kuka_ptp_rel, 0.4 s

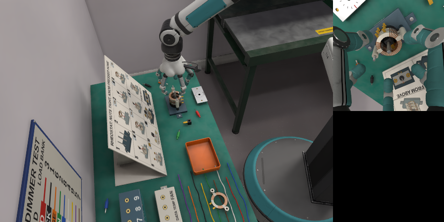R joints 0 52 78 0 50 -22, 699 -1 127, 0 0 -100, 93 38 0, 80, tips 0 -48 147, 45 -15 147, 28 39 147, -29 39 147, -45 -15 146. Torso joints 753. Camera 555 717 884, 16 -60 -78, -98 -17 -7

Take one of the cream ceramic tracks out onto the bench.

PTP_REL {A1 -0.02, A2 2.81, A3 -0.57, A4 0.00, A5 -2.23, A6 0.01}
GRIP(80.2)
